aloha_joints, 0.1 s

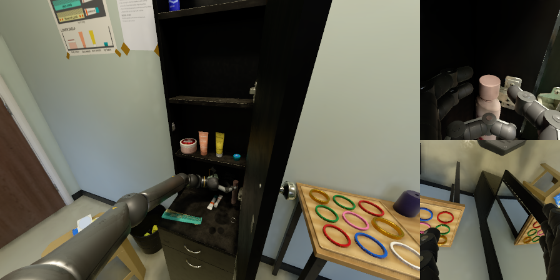R joints 27 121 37 134 -71 68 51, 279 -242 505, 21 31 -93, -44 87 20, 126, tips 0 -75 145, 23 74 147, 0 74 147, -23 74 147. L joints 62 26 -74 40 -20 57 138, 758 84 145, 31 -95 -8, -95 -31 0, 43, tips 0 31 145, 23 -30 146, 0 -30 147, -23 21 108. Torso joints 538. Base. Head 17 25. Camera 141 27 695, 86 27 -43, 30 -95 0
[1.081, 0.450, -1.298, 0.691, -0.357, 0.991, 2.405, 0.34, 0.000, 0.031, 0.145, 0.023, -0.030, 0.146, 0.000, -0.030, 0.147, -0.023, 0.021, 0.108, 0.473, 2.119, 0.645, 2.344, -1.243, 1.182, 0.885, 1.00, 0.000, -0.075, 0.145, 0.023, 0.074, 0.147, 0.000, 0.074, 0.147, -0.023, 0.074, 0.147, 0.538, 0.000, 0.000, 0.000, 0.302, 0.437]

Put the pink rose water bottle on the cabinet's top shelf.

[1.082, 0.437, -1.297, 0.683, -0.357, 0.982, 2.404, 0.34, 0.000, 0.031, 0.145, 0.023, -0.029, 0.146, 0.000, -0.029, 0.147, -0.023, 0.021, 0.106, 0.473, 2.118, 0.645, 2.344, -1.242, 1.182, 0.886, 1.00, 0.000, -0.075, 0.145, 0.023, 0.074, 0.147, 0.000, 0.074, 0.147, -0.023, 0.074, 0.147, 0.538, 0.000, 0.000, 0.000, 0.302, 0.437]
